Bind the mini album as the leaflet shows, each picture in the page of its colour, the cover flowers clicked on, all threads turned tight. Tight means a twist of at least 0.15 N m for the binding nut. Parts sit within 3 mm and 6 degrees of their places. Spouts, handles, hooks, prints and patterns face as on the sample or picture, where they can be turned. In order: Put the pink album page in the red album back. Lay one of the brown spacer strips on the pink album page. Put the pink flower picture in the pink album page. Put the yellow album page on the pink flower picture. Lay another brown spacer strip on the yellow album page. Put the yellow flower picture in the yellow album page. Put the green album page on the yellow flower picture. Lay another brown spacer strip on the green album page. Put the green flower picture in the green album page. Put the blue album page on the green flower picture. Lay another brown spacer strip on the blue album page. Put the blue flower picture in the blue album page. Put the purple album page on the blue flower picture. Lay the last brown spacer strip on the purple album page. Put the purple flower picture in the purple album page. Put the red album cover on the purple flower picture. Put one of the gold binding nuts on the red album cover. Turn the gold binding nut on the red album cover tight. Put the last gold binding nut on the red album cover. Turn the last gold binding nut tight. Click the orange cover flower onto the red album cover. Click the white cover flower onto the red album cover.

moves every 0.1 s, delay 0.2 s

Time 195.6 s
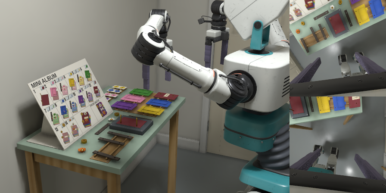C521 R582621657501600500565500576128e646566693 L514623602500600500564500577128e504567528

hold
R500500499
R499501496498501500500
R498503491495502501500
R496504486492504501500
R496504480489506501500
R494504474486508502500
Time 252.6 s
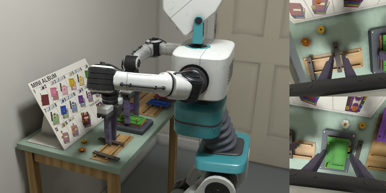C521 R487676633500600500539500592088e512609704 L467682590500600500542500591030e468589519

hold
hold
hold
L500500500500500500496
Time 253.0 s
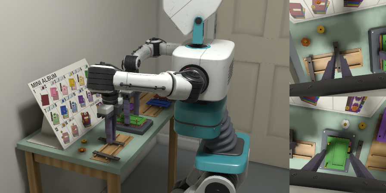C521 R487676633500600500539500592097e512609704 L467682590500600500542500591017e468589519

R500499500
R500494500 L500497500
R499487501 L500493500
R497478505500497500500 L500487500
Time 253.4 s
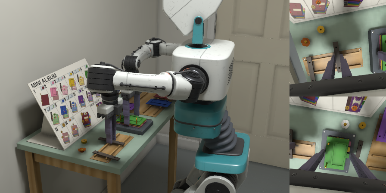C521 R487676633500600500539500592097e512609704 L467681590500600500542500591017e468589519

R494472512500493500496 L500483501
R489479521500488500500 L501480503
R485491528501484500500 L503479506
R484498530501482500500 L506479513e500486510
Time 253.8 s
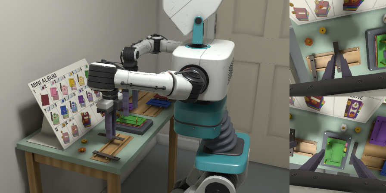C521 R484666637500600500532500595097e513605706 L467675590500600500542500591017e469587518

R483500531500482500500 L510481520e498484518
R483500532500482500500 L512486525500499499500
R483500531501482500500 L513492528
R483500530501482500500 L514497529
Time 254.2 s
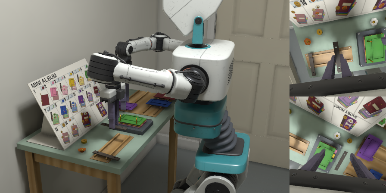C521 R477665650500600500505500600093e518604712 L470666597500600500542500591017e469581522

R483500531500482500500 L515499530
R483500531500482501500 L515500531501499500500
R483500531501482501500e506497506 L514500531
R483500530501481500500e504496503 L513500527
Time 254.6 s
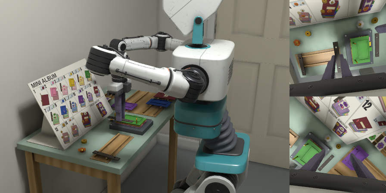C521 R469665664501600500477501597093e522605716 L476665610500600500541500591017e466579536

R483500530500481500500e503499503 L512501524
R483500531500482500500e504500503 L509502519500499500500
R483500531501482501500 L507502515
R482501528501482501500 L505504509
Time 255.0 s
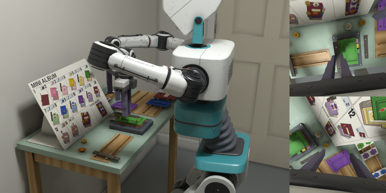C521 R461665677501600499451501587093e524604718 L482665622500600500540500592017e466579549

R481501524500482500500 L502505505
R479503520500482500500 L500504502
R477504518501481501500 L500502500
R476505515501481501500
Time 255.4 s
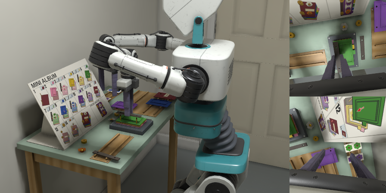C521 R453666689501600499429501570093e523604717 L483667625500600500539500592017e466580555

R475507512501482500500
R477512510501484500500
R481516508500487501500
R488516505500492501500
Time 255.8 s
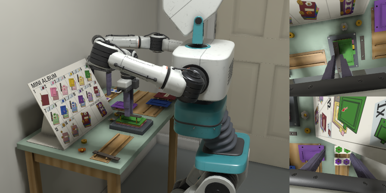C521 R442669695501600500412501548093e516605710 L483667625500600500539500592017e466580555

R495513502
R499508500501499501500
R500502500
hold
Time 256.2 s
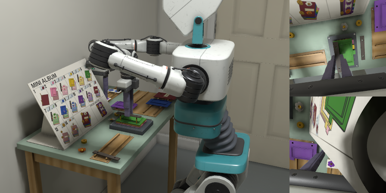C521 R438675697500600500408501539093e512608705 L483667625500600500539500592017e466580555

hold
hold
L500502500
L500504500
L499506500
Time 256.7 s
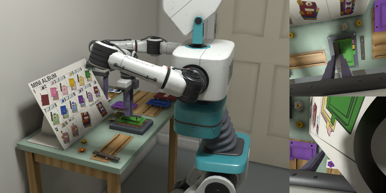C521 R438675697500600500408500539093e513608706 L483667625500600500539500592017e466580555

L500505500
L500503500
hold
hold
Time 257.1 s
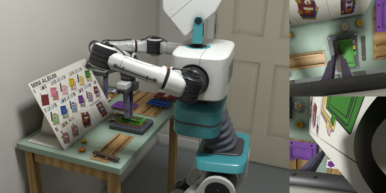C521 R438675697500600500408500539093e513608706 L483669625500600500539500592017e466581555

hold
R499504500
R499508500
R499512499 L500505500e501498503
R499514499500501500500 L500510500e500501503
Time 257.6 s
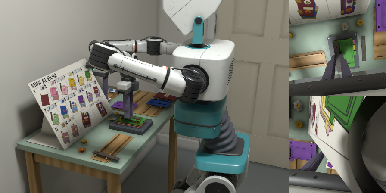C521 R438676697500600500408500539093e513608705 L483670625500600500539500592017e466581555

R500512500 L500511500
R500508500 L500510500
hold
R500501500 L500502500
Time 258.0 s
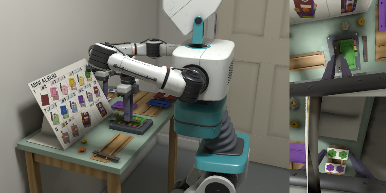C521 R437681697500600500408500539093e512611705 L483673625500600500539500592017e465582556

hold
R500500500500500500485 L500500500500500500510
L500500500500500500509
hold
hold
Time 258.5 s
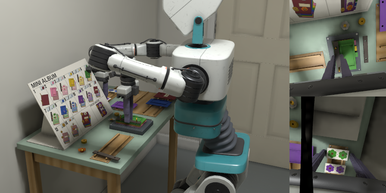C521 R437682697500600500408500539089e512611705 L483674625500600500539500592017e465583556

hold
R500500500500500500497
R500497500 L500497500
R500491500 L500492500
R501480499e502488503 L499485495
